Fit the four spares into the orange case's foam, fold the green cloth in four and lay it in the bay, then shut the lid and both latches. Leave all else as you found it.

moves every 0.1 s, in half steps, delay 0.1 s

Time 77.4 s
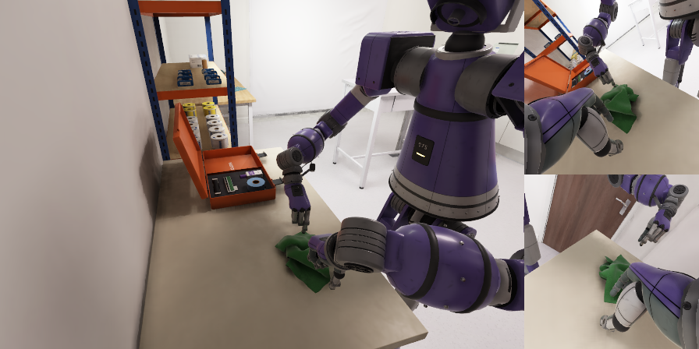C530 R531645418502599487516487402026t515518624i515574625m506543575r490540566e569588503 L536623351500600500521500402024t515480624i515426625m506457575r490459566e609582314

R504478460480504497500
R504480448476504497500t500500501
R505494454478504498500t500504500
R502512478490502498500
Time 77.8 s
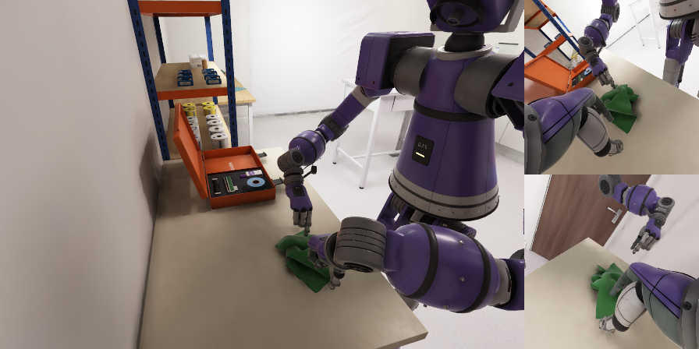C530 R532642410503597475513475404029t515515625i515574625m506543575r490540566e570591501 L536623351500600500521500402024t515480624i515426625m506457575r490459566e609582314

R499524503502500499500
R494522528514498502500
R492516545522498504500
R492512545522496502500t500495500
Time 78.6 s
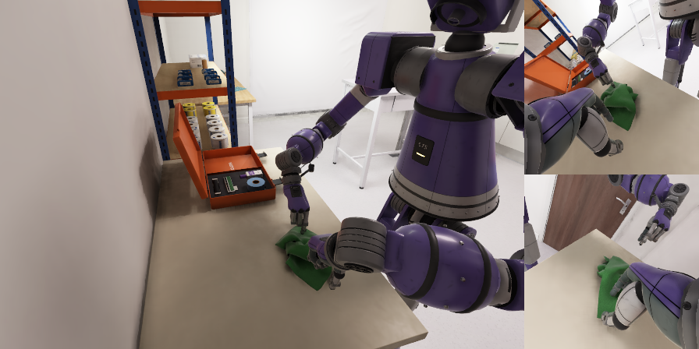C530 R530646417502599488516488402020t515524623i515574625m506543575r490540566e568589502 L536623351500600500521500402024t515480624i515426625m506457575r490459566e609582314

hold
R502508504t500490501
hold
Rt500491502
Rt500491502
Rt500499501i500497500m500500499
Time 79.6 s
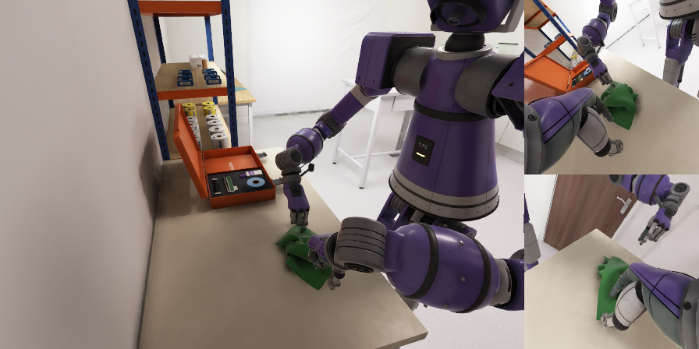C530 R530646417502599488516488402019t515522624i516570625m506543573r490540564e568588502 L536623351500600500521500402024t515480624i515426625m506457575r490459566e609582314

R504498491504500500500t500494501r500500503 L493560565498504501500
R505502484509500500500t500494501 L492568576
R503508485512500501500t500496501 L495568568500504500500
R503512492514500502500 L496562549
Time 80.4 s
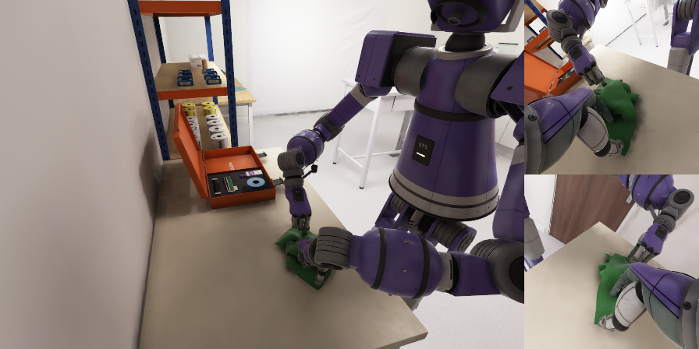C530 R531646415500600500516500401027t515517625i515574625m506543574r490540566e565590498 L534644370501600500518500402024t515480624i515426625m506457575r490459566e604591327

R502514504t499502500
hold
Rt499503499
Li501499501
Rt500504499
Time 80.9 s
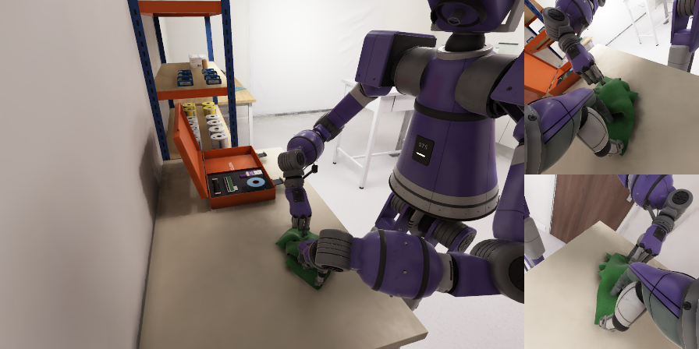C530 R531646415500600501516501401027t515517625i515574625m507543574r490540566e565590498 L534646370499600500518500402024t515480624i515426625m506457575r490459566e605592327

Ri501501500 Li500499501
hold
Li500498500
Rt500503501 Lt500496500i500505500
R501514502i500501501 Lt500495500i500506500
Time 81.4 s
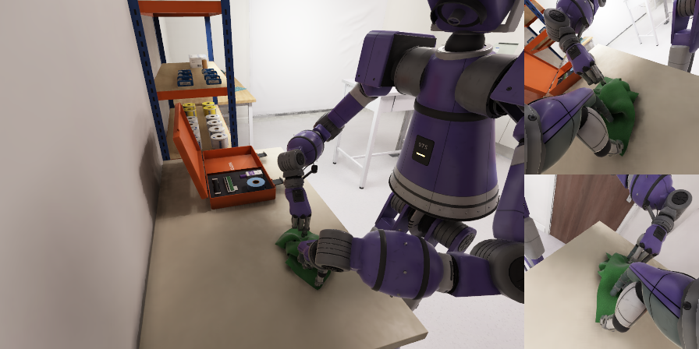C530 R531646415500600500516500401025t515519624i515574625m507543574r490540566e565590498 L534646370499600500518500402024t515481624i515426626m506457575r490459566e605592327

R501516502 L499506498
Ri500500501 Lt500496500i500507499
Rt500502500 Lt500497500i500507499
Lt499497500i500506500
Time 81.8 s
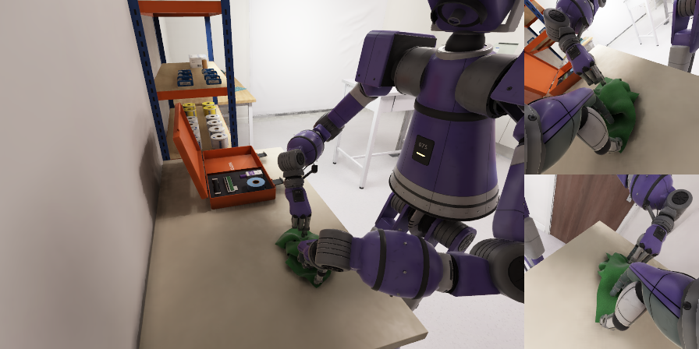C530 R531646415500600501516501401024t515520625i515574625m507543574r490540566e565590498 L534646370499600500518500402017t515476624i515431626m506457575r490459566e605592327

Lt499497500i500504500
R502516504 Lt500496500i501504500
Lt500496500i500505500
Ri500502500 L501504497t500496500
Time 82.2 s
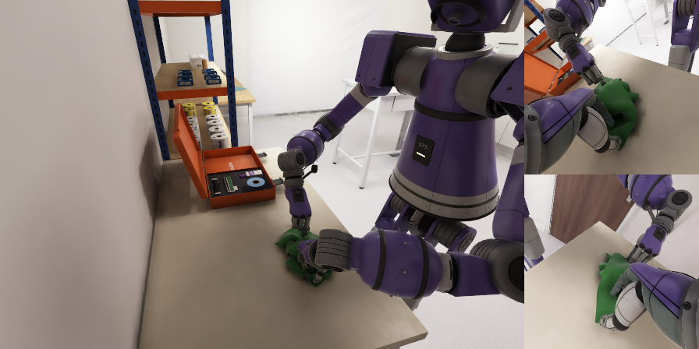C530 R531646415500600501516501401025t515519625i515574626m507543574r490540566e565590498 L534646370499600500518500402011t515472624i515436625m506457575r490459566e605592327

Lt500496500i500505500
Lt500496500i501506500
Lt500496500
R501514502 Lt500496500i501506500
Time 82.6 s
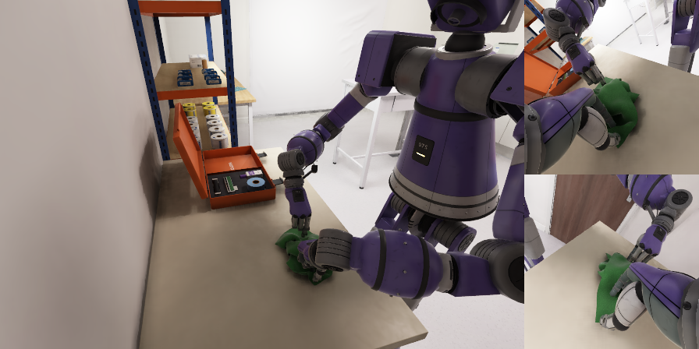C530 R531646415500600501516501401024t515520624i515574625m507543574r490540566e565590498 L534646370499600500518500402004t515468624i516441626m506457575r490459566e605592327

Lt500496500i501506500
Lt500496500i501506499
Lt500496500i501507498
L499502498t500495500i500502499
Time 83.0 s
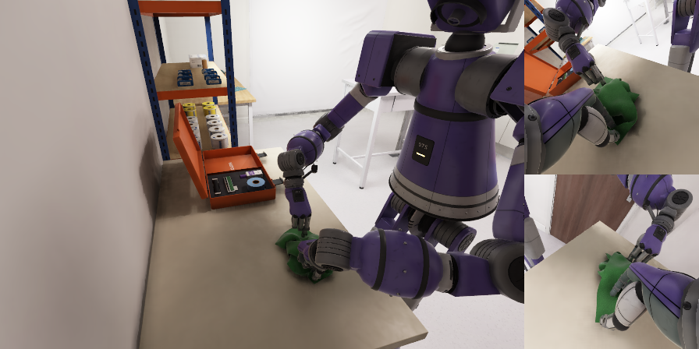C530 R531646415500600501516501401024t515520624i515574625m507543574r490540566e565590498 L534646370499600500518500402000t515463624i517447626m506457575r490459566e605592327

Lt500495498i501506498m500500499
Rt501501500 Lt501489496i502513495m500500497r500500497
Lt502483493i504519492
Lt502481493i504519492m500500497r500500497
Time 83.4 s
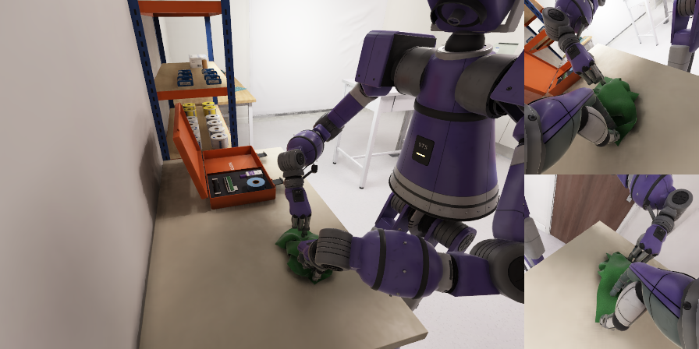C530 R531646415500600501516501401024t515520624i515574625m507543574r490540566e565590498 L534646370499600499518499402000t515464625i517449625m506457573r490459566e605592327

Lm500500497r500500497
R504512503 Lm500500497
Lm500500497r500500497
Lm500500497r500499497
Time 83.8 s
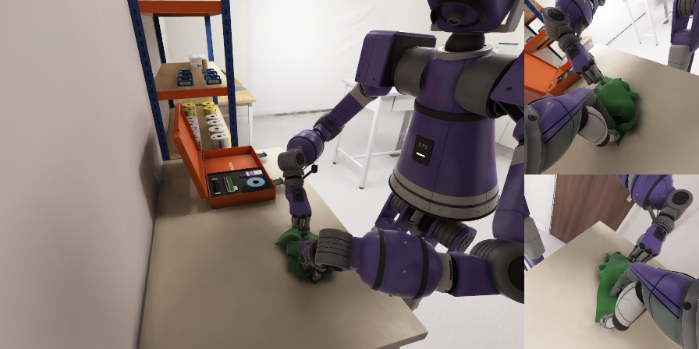C530 R531646415500600501516501401025t515519624i515574625m507543574r490540566e565590498 L534646370499600499518499402000t515463624i516448626m506457569r490459561e605592327

Lm500500497
R501512502 Lm500500497r500499497
Lm500500497
Lm500499498r500499498
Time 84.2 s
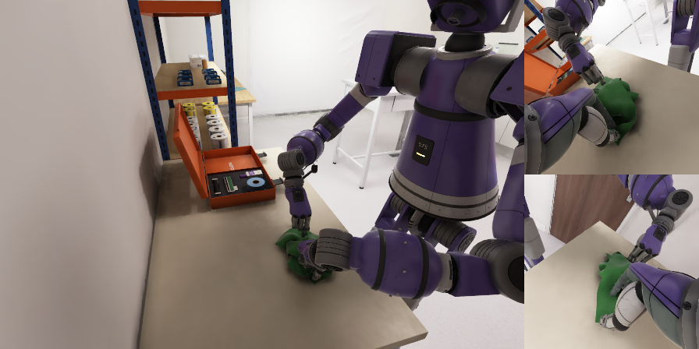C530 R531646415500600501516501401025t515519624i515574625m507543574r490540566e565590498 L534646370499600499518499402000t515463624i516448626m506456565r490458557e605592327

L499500498m500499498
Lr500499499
Lm500499499
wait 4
R504510503 L500500500
hold
hold
R501478502 L500470500
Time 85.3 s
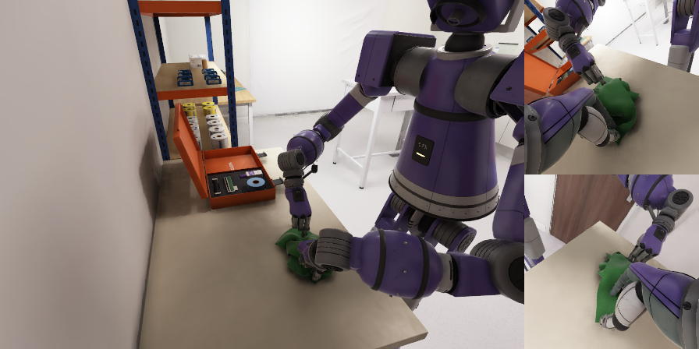C530 R531646415500600501516501401025t515520624i515574625m507543574r490540566e565590498 L534646370500600499518499402000t515463624i516448626m506455563r490457556e605592327

R501450502 L500440500
R498438501t500499500i500499500 L499434498
R503454501 L502454499
R500474500 L500476500
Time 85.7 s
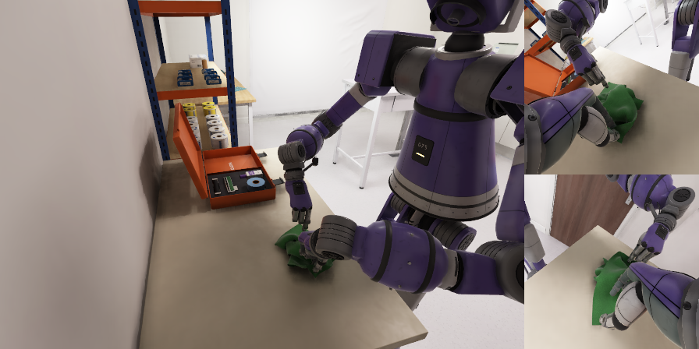C530 R531640415500600501516501401024t516520624i515576626m507543574r490540566e563588500 L533638370499600499518499402000t515463624i516448626m506455563r490457556e605590324

L500492500
R500500500
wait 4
L501502502
hold
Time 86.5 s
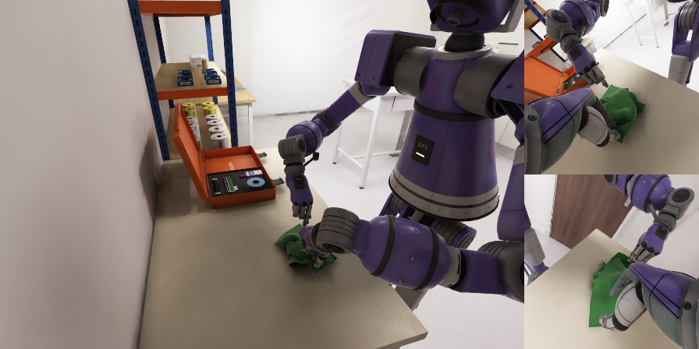C530 R531635415500600501516501401025t515519624i515575626m507543574r490540566e562587501 L534634370500600499518499402000t515463624i516448626m506455563r490457556e604589324

hold
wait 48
R500512496488500499500t500498500i500501500e516510501
R502526490478500498500
R503536489475500495500
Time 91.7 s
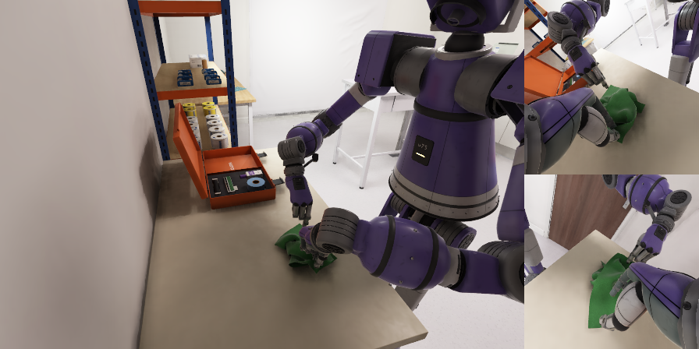C530 R531637414501600496516496401026t515518624i515575626m507543574r490540566e563587501 L534634370500600499518500402000t515463624i516448626m506455563r490457556e604589324

R500534491477502499500
R499536494488500499500
R502534499500500500500
R501524502514500502500
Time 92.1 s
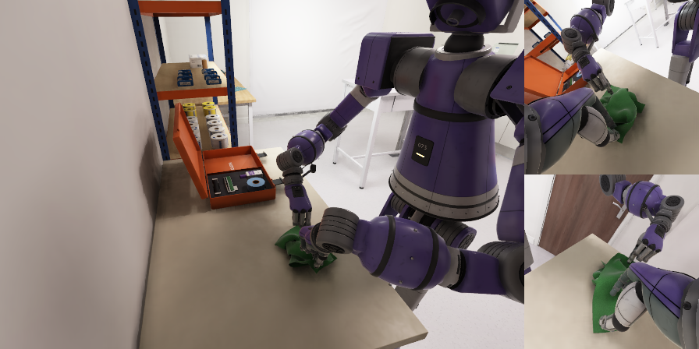C530 R531644412503599484516484403027t515518624i515576626m507543574r490540566e568590500 L534634370500600499518499402000t515463624i516448626m506455563r490457556e604589324

R500512504524500503500
R498510505524500503500
R498508505517500502500
hold
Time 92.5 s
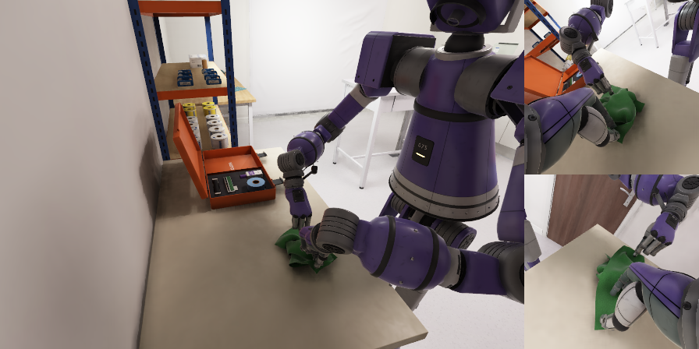C530 R531646413501600498516498401025t515520624i515576626m507543574r490540566e566591498 L534634370500600499518499402000t515463624i516448626m506455563r490457556e604589324

R502504504503500501500t499497501
Rt499496501
hold
Rt500496500
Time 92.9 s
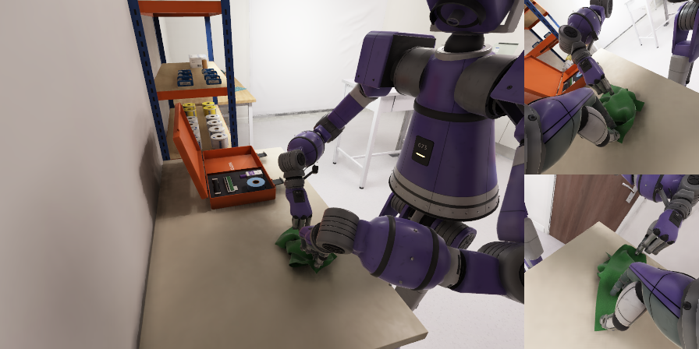C530 R531646414500600500516500401026t515518624i515576626m507543574r490540566e565591498 L534634370500600499518499402000t515463624i516448626m506455563r490457556e604589324

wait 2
R499504503
Rt500499501i500498500
Rt500504500i500494500
R501506502t500505500
Rt500505500i500494500
Rt500505500i500494500
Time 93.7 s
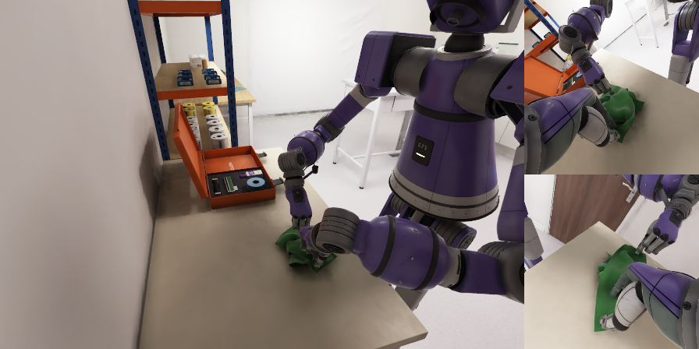C530 R531646414500600500516500401024t515519624i515571626m507543574r490540566e565591498 L534634370500600499518499402000t515463624i516448626m506455563r490457556e604589324

Rt500505500i500494500
Rt500505500i500493500
Rt500506500i500493500
R501506502t501506500i501492500
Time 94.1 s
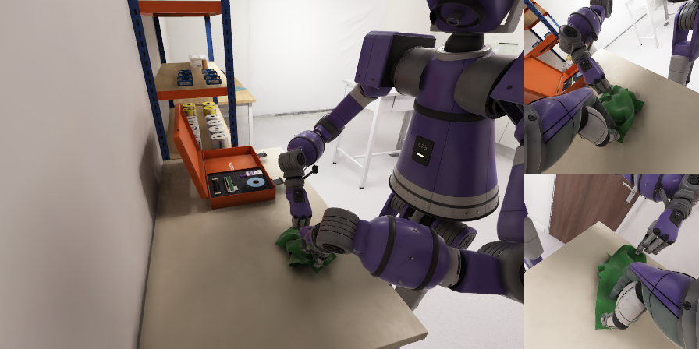C530 R531646414500600500516500401017t515523625i515566626m507543574r490540566e565591498 L534634370500600499518499402000t515463624i516448626m506455563r490457556e604589324

Rt500506499i501492499
Rt500506500i501491499
Rt500505500i501492499
R501504502i501494500
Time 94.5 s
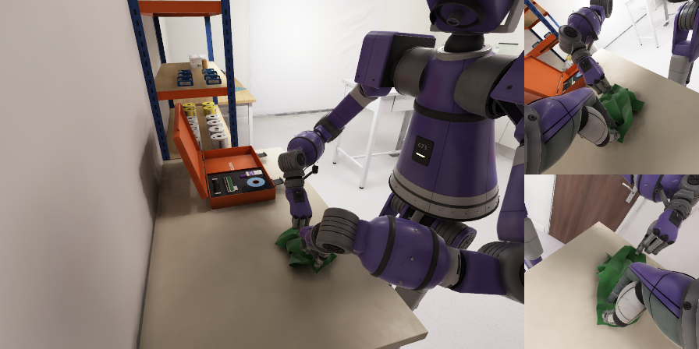C530 R531646414500600500516500401007t515529624i516557626m507543574r490540566e565591498 L534634370500600499518499402000t515463624i516448626m506455563r490457556e604589324

Rt501506500i501495499
Rt501506500i501495499
Rt500506500i500495499
Rt500507500
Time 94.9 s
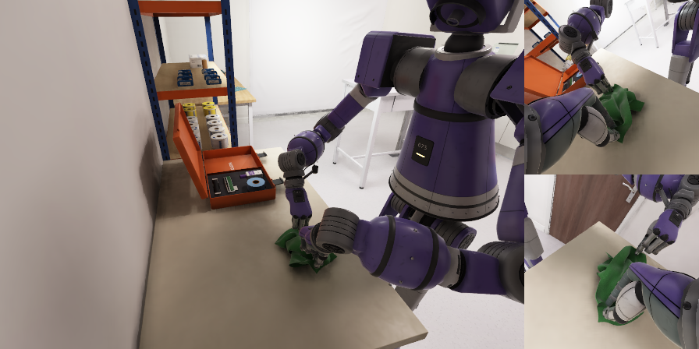C530 R531646414500600500516500401000t515533625i517551625m507543574r490540566e565591498 L534634370500600499518499402000t515463624i516448626m506455563r490457556e604589324

Rt500504499i500499499
Rt501509497i501493498m500500499r500500499
Rt502515495i503486495m500500497r500500497
Rt502519494i503482493
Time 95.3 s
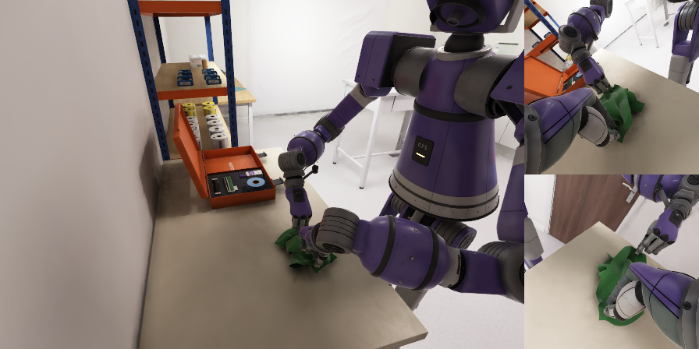C530 R531646414500600500516500401000t515536625i517551625m507543574r490540566e565591498 L534634370500600499518499402000t515463624i516448626m506455563r490457556e604589324

R501504502m500500497r500500497
R501492502t502520493i500483492m500500497r500500497
R501464502i501482492m500500497
R500440500m500500497r500500497
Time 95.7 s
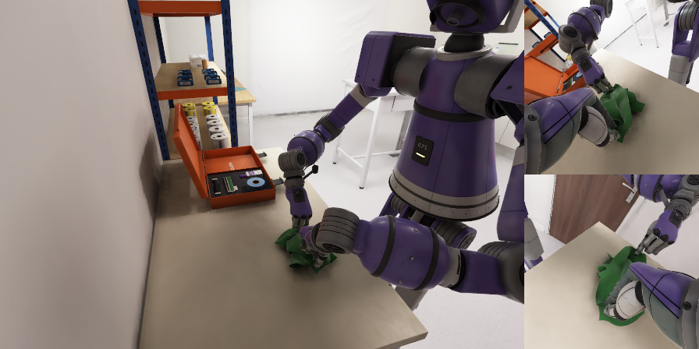C530 R531646414500600500516500401000t514536625i519550625m507543570r490540562e565591498 L534634370500600499518499402000t515463624i516448626m506455563r490457556e604589324

R500440500m500500497
R500460500m500500497r500501497
R500480500m500500497
Rr500501498
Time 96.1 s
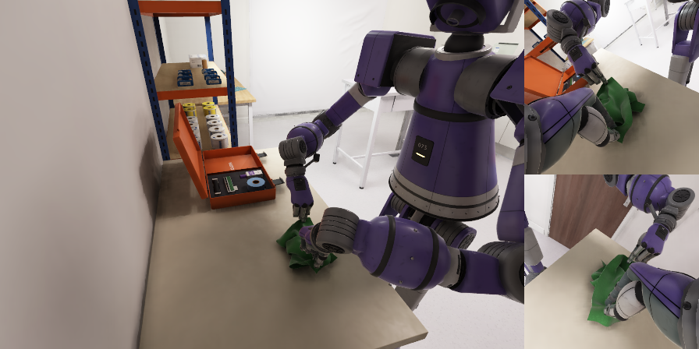C530 R531635414500600500516500401000t514537625i518550625m507543566r490541559e563588500 L534634370500600499518499402000t515463624i516448626m506455563r490457556e604589324

Rm500501498r500501499
hold
Rm500501499r499501499
Rr499501499
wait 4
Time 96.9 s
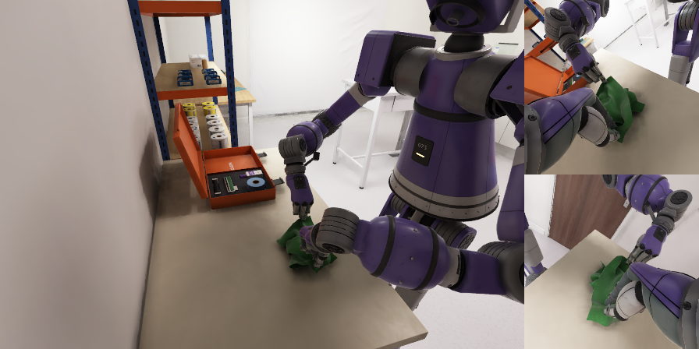C530 R531634414500600500516500401000t514537625i518550625m507545563r489543556e562588500 L534634370500600499518499402000t515463624i516448626m506455563r490457556e604589324

hold
hold
hold
hold
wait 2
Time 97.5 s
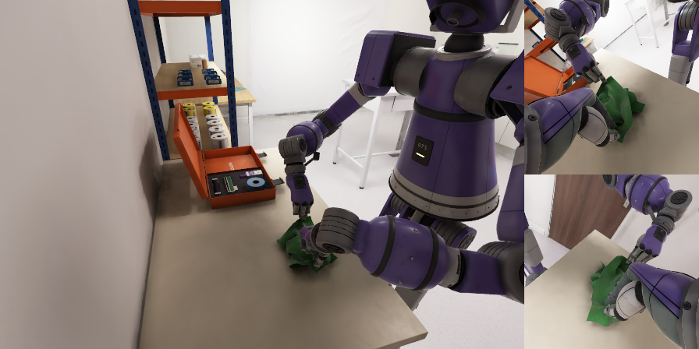C530 R531634414500600500516500401000t514537625i518550625m507545563r489543556e562588500 L534634370500600499518499402000t515463624i516448626m506455563r490457556e604589324

hold
hold
hold
hold
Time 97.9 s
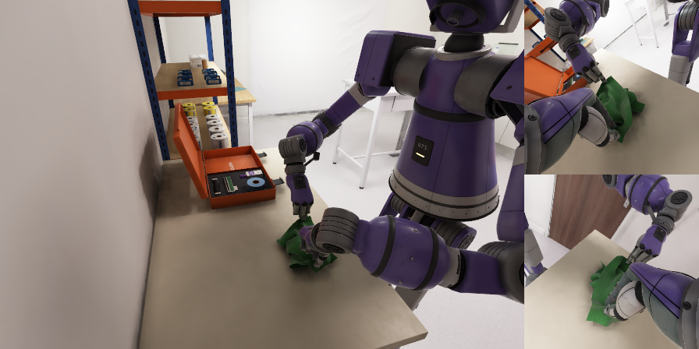C530 R531634414500600500516500401000t514537625i518550625m507545563r489543556e562588500 L534634370500600499518499402000t515463624i516448626m506455563r490457556e604589324

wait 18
R502502499
R503506492 L500500504
R504514482 L497500508
R505518479 L498500510
